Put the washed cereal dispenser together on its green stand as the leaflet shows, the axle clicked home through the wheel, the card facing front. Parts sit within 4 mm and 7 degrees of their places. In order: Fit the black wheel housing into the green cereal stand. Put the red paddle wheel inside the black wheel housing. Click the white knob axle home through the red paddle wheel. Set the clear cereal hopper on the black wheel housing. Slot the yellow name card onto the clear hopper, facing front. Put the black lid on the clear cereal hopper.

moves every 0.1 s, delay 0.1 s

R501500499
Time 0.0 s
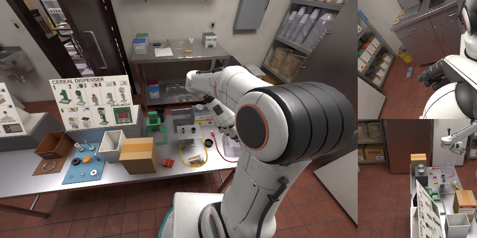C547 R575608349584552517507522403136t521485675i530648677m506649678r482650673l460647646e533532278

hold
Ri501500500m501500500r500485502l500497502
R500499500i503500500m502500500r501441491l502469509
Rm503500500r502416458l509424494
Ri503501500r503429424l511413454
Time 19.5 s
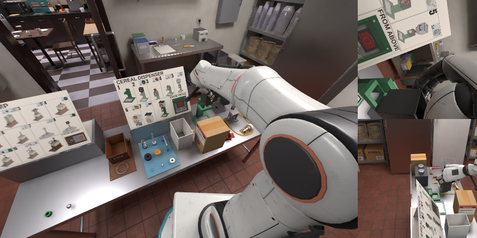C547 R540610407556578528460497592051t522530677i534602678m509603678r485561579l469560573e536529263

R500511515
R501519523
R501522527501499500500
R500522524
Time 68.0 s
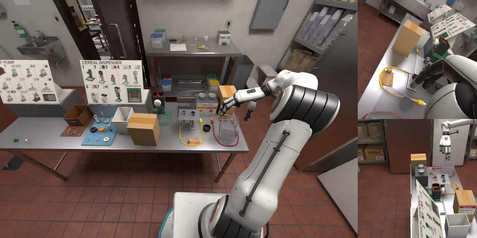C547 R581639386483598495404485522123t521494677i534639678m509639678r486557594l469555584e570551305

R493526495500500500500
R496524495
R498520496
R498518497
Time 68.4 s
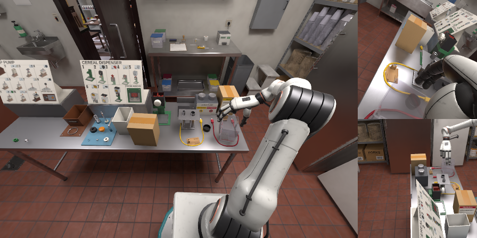C547 R579651384483598494404485522123t521494677i534639678m509639678r486557594l469555584e570553306

R499511498
R499505498
hold
hold
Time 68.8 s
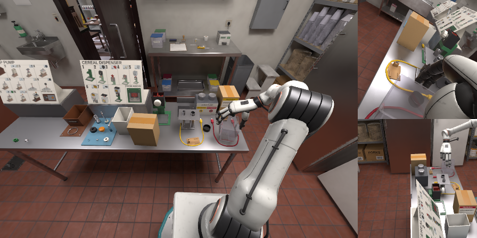C547 R578656384483598494404485522123t521494677i534639678m509639678r486557594l469555584e571554307

hold
hold
hold
R499499500
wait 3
Rt500504500i500495500m500494500
Rt500510500i500490500m500489500
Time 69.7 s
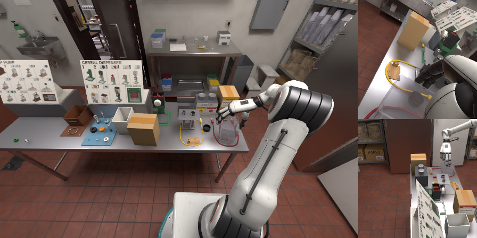C547 R578655384483598494404485522123t521494677i534639678m509639678r486557594l469555584e571554307

Rt500510500i500489500m500488500
Rt500509500i500489500m500488500
Rt500498500i500501500m501500500
R499499499t500501500i500502500m500501500r500500499l501501499
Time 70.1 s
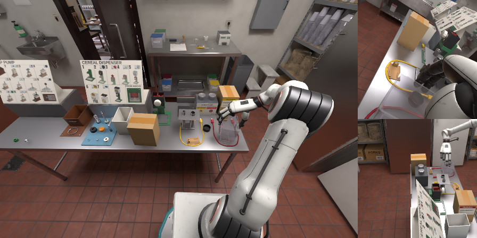C547 R578655384483598494404485522100t521504677i534627678m509626678r486557594l469555584e571554307

Rt500509501i500499501m500498500r500500496l501501497
Rt501518500i499492500m499492499l501501496
Rt501516500r500500496l501501496
Rt500516500i499492500m500490499r500500496l501501496
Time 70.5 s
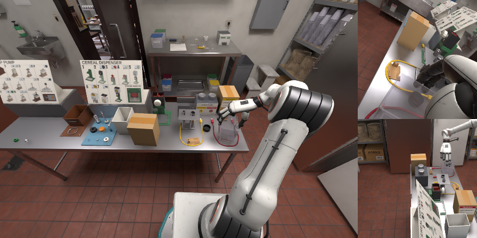C547 R578655384483598494404485522097t521507677i534626679m509626678r486557590l470556582e571554307

Rt500517499i500491500m500489499r500500496
Rr500501496l500501497
Rr500501496l500501497
Rt500518500r500501496l500501497
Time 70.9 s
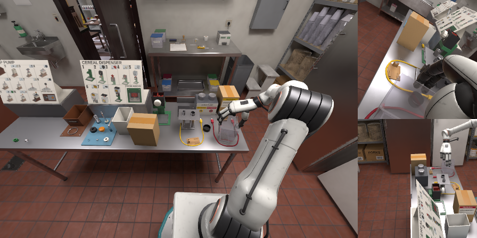C547 R578656384483598494404485522096t521507677i534625678m509624678r486557586l470557577e571554307

hold
R500493499r499501497l500501497
R500484499
R500475500
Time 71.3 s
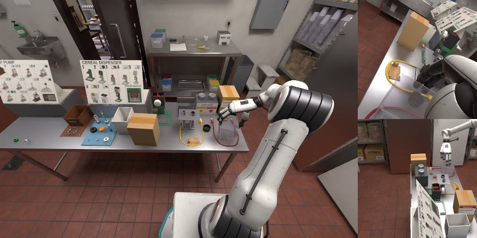C547 R578655384483598494404485522096t521507677i534624678m509624678r486558582l470558574e571553307

R501470500r500502499
R496470501496503496500
R486475503490508491500
R476478505487512486500
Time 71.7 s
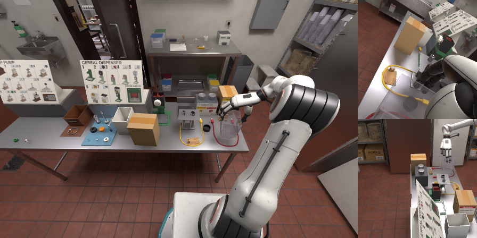C547 R578643384485599493404487524096t521507677i534624678m509624678r486560580l469559572e568550304

R472480507486515482500
R469479510489518481500
R468477513494521482500
R465473514498523483500
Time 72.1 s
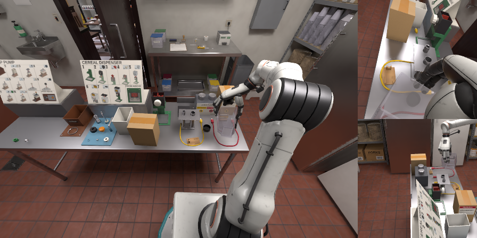C547 R568635387506596474412518545096t521507677i534624678m509624678r486560580l469559572e557544301

R464471515502523485500
R462469517506523488500
R459466519509524491500
R457463519512524494500
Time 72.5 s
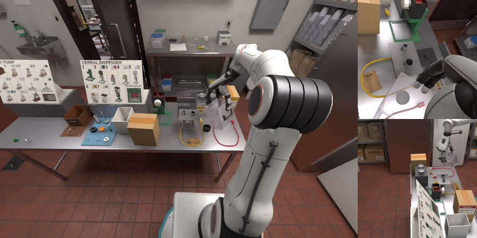C547 R553623394518593468440536572096t521507677i534624678m509624678r486560580l469559572e545538293

R456462518514521497500
R456461516516520500500
R456460515516518503500
R456459512516516506500
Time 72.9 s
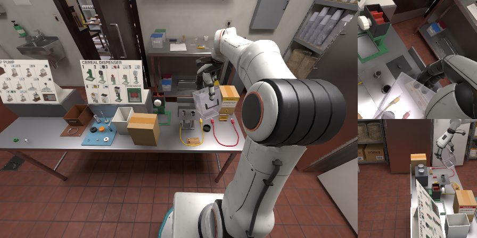C547 R534608403514597480472523593096t521507677i534624678m509624678r486560580l469559572e538533283

R457460510516514508500
R459460507516512509500
R461461504514510510500
R469467502511508510500
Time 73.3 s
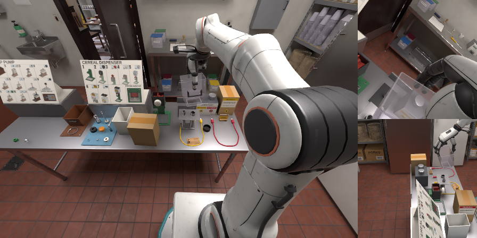C547 R514590409502600502493498600096t521507677i534624678m509624678r486560580l469559572e535531273

R477475501509505508500
R486484499506503506500
R495493499
hold
